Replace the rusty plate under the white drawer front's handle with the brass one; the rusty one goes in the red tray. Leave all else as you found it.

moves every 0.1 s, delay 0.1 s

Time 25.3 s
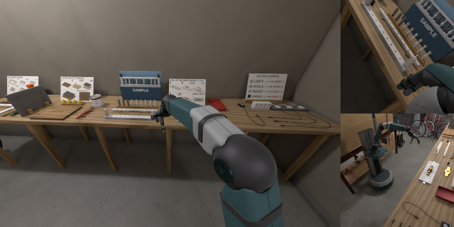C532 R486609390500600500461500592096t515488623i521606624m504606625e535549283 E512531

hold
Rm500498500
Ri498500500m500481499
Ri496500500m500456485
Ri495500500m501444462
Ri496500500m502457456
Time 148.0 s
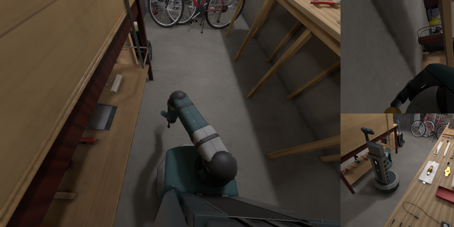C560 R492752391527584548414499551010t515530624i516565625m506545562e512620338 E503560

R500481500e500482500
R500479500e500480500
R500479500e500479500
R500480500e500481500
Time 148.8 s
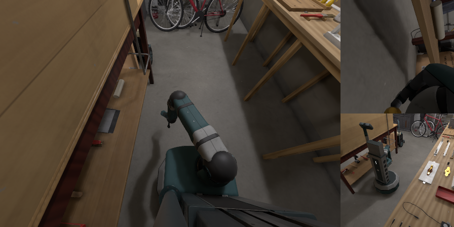C560 R492752391527584548414499551010t515530624i516565625m506545562e512620338 E503560

R500479500e500479500
R500480500e500481500
R500479500e500480500
R500477500e500478500
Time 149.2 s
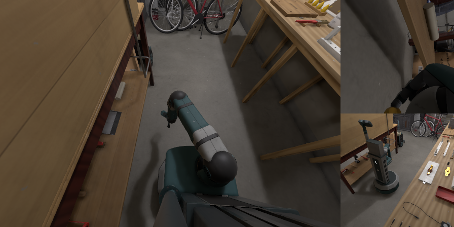C560 R492752391527584548414499551010t515530624i516565625m506545562e512620337 E503560

R500477500e500478500
R500479500e500479500
R500479500e500479500
R500479500e500480500
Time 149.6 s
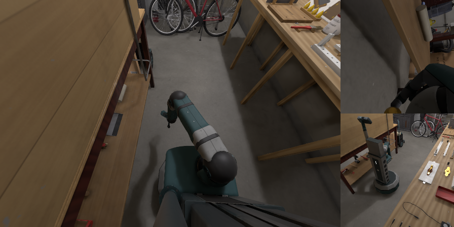C560 R492752391527584548414499551010t515530624i516565625m506545562e512620337 E503560

R500479500e500480500
R500479500t502514496e500480500
R500478500e500478500
R500478500e500479500
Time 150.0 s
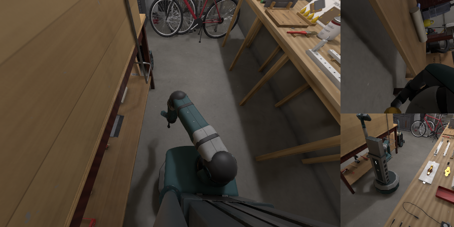C560 R492752391527584548414499551010t516530624i516565625m506545562e512621338 E503560

R500479500e500479500
R500479500e500480500
R500480500e500480500
R500482500e500483500
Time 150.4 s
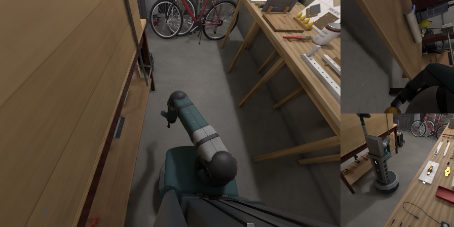C560 R492752391527584548414499551010t516530624i516565625m506545562e512620337 E503560

R500485500e500486500
R500488500e500489499
R500492500
hold
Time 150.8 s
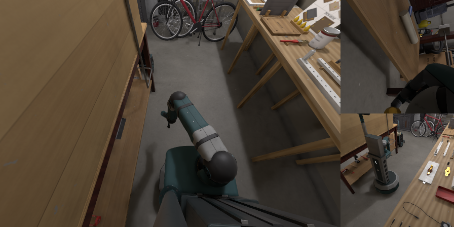C560 R492754392527584548414498551010t516530624i516565625m506545562e512622337 E503560

hold
hold
hold
hold
R500487500501501502500
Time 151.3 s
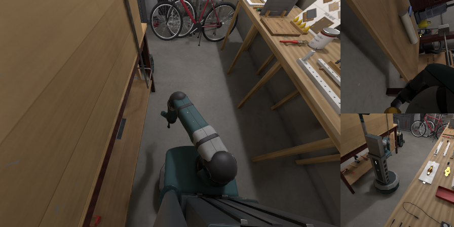C560 R492753391527584548414498551010t516530624i516565625m506545562e512621337 E503560

R501474500501503504500
R501461500501504506500
R501452500501505507500
R501447500502506508500
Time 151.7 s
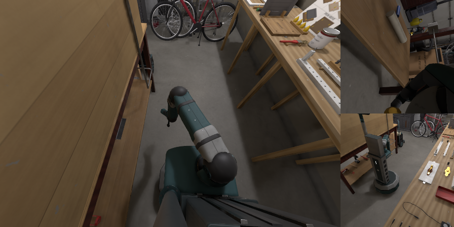C560 R492738391523585548418491556010t516530624i516565625m506545562e512607337 E503560

R502447500502506509500
R502447501501506509500
R502446501501506508500
R502447500501506508500
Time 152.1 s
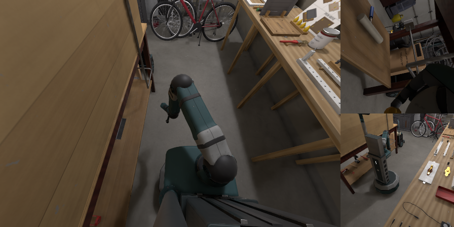C560 R492715391516586548425479563010t516530624i516565625m506545562e514587334 E503560

R502447499501506509500
R502447498501505508500
R502447496501505508500
R503447494501505508500
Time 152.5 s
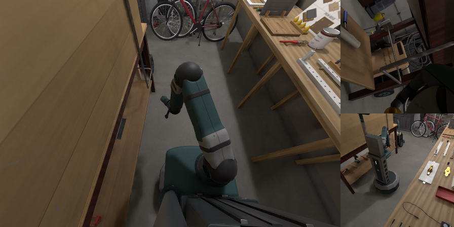C560 R492692390509587548434469568010t516530624i516565625m506545562e518568326 E503560

R503448492501505508500
R504448490500504508500
R504449488499504508500
R504450486499504507500
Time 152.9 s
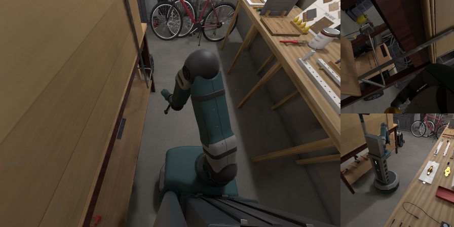C560 R493669385501588548443461572010t516530624i516565625m506545562e524551312 E503560

R504450485499504507500
R505450482499504507500
R505451480498503507500
R505452479498503506500
